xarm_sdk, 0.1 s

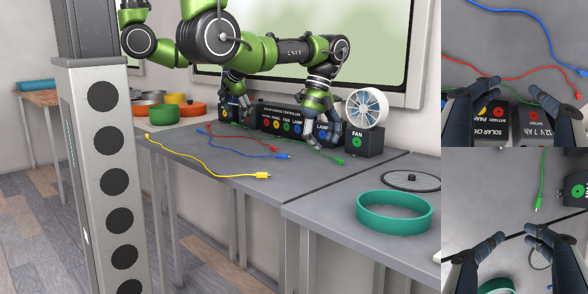R 417 -207 93, 29 1 -96, 96 -1 29, 31, tips 0 -25 145, 12 24 146, -12 24 146. L 424 234 93, 18 15 -97, -31 95 9, 45, tips 0 32 145, 12 -30 147, -12 -30 147. Base. Camera -286 -895 371, 47 84 -28, 86 -50 -5
right.set_servo_cartesian([416.6, -207.3, 93.1, 163.1, -0.7, 89.7])
right.set_gripper_position(211)
right.move_thumb(0.0, -24.7, 145.4)
right.move_index(11.5, 23.8, 146.1)
right.move_middle(-11.5, 23.8, 146.1)
left.set_servo_cartesian([424.3, 234.4, 92.8, 174.7, 12.3, -163.0])
left.set_gripper_position(305)
left.move_thumb(0.0, 32.0, 145.4)
left.move_index(11.5, -30.3, 146.5)
left.move_middle(-11.5, -30.3, 146.5)
base.move(0.0, 0.0, 0.0)

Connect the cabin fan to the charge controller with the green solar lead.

right.set_servo_cartesian([415.5, -207.0, 93.5, 163.0, -0.8, 89.7])
right.set_gripper_position(214)
right.move_thumb(0.0, -24.9, 145.5)
right.move_index(11.5, 24.1, 146.2)
right.move_middle(-11.5, 24.1, 146.2)
left.set_servo_cartesian([423.4, 234.6, 93.3, 174.7, 12.5, -163.0])
left.set_gripper_position(308)
left.move_thumb(0.0, 32.3, 145.5)
left.move_index(11.5, -30.7, 146.6)
left.move_middle(-11.5, -30.7, 146.6)
base.move(28.6, 36.6, 3.0)
